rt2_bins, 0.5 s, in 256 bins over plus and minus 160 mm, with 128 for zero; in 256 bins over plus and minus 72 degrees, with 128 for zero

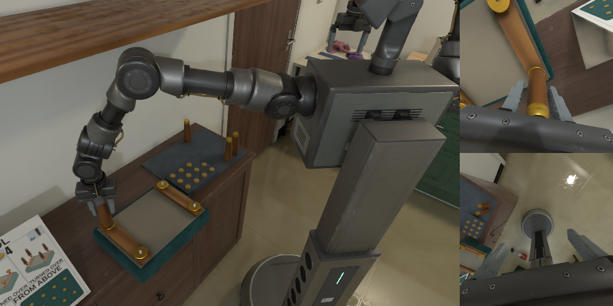R 381 -70 581, 0 0 -100, 0 -100 0, 110. L 29 799 175, 0 0 -100, -11 99 0, 43. Base. Camera -652 525 970, 76 -14 -64, -14 -99 6

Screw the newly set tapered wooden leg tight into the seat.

0 128 128 128 128 128 128 0 128 128 128 128 128 167 154 128 128 128
